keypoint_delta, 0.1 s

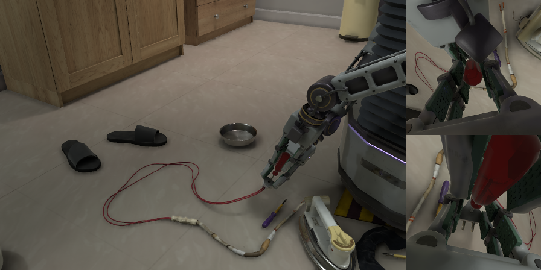R 189 650 896, -69 59 -42, -69 -37 62, 33. L 213 569 872, -32 93 19, 69 37 -62, 26. Camera 756, -1 49 87, 100 2 0

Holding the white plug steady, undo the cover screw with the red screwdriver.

R501500500477487521522511480 L500499499483490518519509484
